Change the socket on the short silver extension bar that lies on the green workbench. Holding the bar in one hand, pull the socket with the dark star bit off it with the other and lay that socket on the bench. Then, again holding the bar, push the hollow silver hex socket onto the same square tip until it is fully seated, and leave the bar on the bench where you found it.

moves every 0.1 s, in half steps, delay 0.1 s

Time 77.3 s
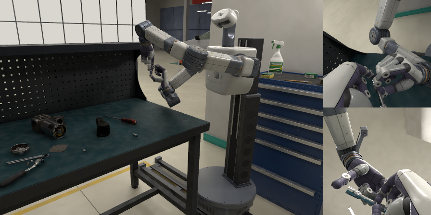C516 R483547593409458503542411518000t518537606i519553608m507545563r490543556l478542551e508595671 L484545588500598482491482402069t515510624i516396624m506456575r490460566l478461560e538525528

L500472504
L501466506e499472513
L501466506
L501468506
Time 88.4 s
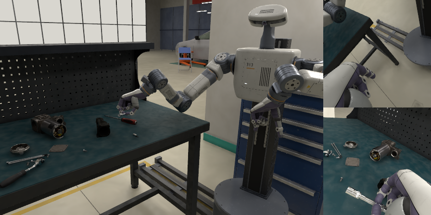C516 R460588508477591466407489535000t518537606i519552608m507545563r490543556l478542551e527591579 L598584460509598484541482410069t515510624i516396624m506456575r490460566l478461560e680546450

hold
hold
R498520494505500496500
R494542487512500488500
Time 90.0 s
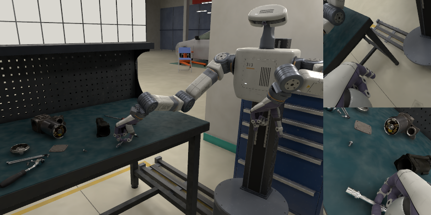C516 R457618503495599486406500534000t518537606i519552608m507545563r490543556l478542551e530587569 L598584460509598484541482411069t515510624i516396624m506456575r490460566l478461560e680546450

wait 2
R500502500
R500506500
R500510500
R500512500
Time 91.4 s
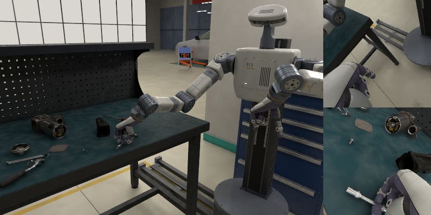C516 R457620503495599486406500534000t518537606i519553608m507545563r490543556l478542551e531588569 L598584460509598484541482411069t515510624i516396624m506456575r490460566l478461560e680546450

hold
Rt501509495i502491495
Rt500502499i500498499
Rt500498500i500502500
Rt500496500i500504500
Rt500492500i499510500m500500502r500499501l500499501
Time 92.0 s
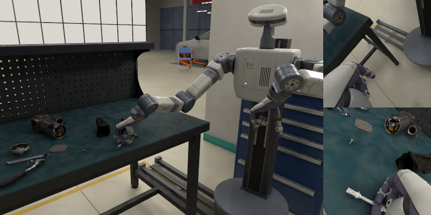C516 R457620503495599486406500534000t518536606i519554608m507545563r490543556l478542551e531588569 L598584460509598484541482411069t515510624i516396624m506456575r490460566l478461560e680546450

Rt499488500i498514499m500499506r500500503
Rt500493501i499510499m500500506r500499504l501498505
Rt500499500i499504500m500500506l501499503
Rt500502500m500500505r501497504l501499506
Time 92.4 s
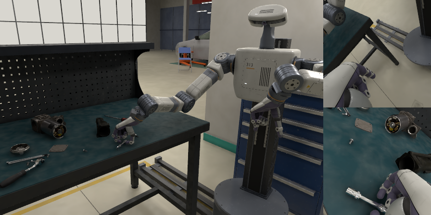C516 R457620503495599486406500534015t517526606i517566607m507544568r490542559l478541553e531588569 L598584460509598484541482411069t515510624i516396624m506456575r490460566l478461560e680546450

Rm500499504r500498504
Rm500499503l501499504
Rr500500502l500500502
R500496500r500500502l500500501
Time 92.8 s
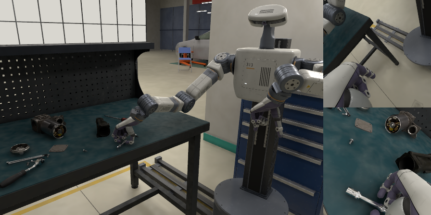C516 R457620503495599486406500534013t517528606i517567608m507543573r490540564l479539558e531588569 L598584460509598484541482411069t515510624i516396624m506456575r490460566l478461560e680546450

R500484500
R501470502
R501454502499500503500
R504438505496500511500
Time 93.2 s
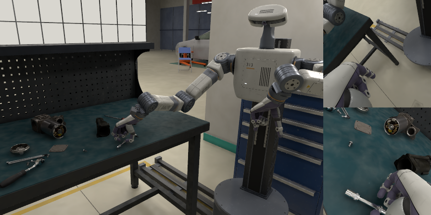C516 R457617503495599486406500534012t517528606i517567608m507543574r490540565l478539559e530587569 L598584460509598484541482411069t515510624i516396624m506456575r490460566l478461560e680546450

R511426510492502521500
R516426513488500529500
R518434512488500529500
R516448511491500524500
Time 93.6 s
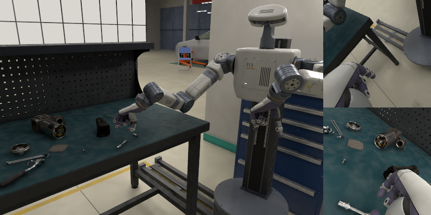C516 R459602504481596480407489534012t517528606i517567608m507543574r490540565l478539559e530590573 L598584460509598484541482410069t515510624i516396624m506456575r490460566l478461560e680546450

R509464507494500516500
R504478505496500511500
hold
hold
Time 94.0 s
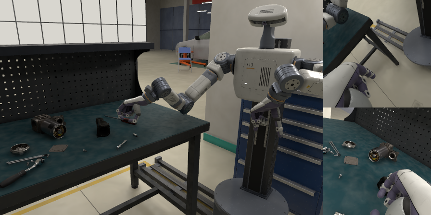C516 R461593506469592475409478535012t517528606i517567608m507543574r490540565l478539559e530593577 L598584460509598484541482411069t515510624i516396624m506456575r490460566l478461560e680546450

R500500500
hold
hold
hold
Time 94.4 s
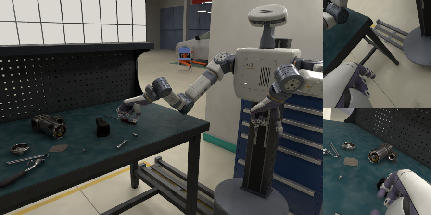C516 R461593506468591475409478535012t517528606i517567608m507543574r490540565l478539559e530593577 L598584460509598484541482411069t515510624i516396624m506456575r490460566l478461560e680546450

hold
hold
hold
hold
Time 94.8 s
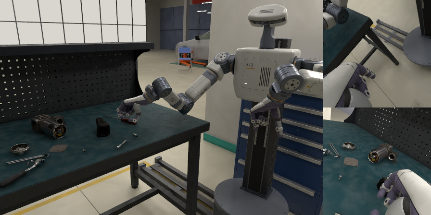C516 R461593506468591475409478535012t517528606i517567608m507543574r490540565l478539559e530593577 L598584460509598484541482411069t515510624i516396624m506456575r490460566l478461560e680546450

done
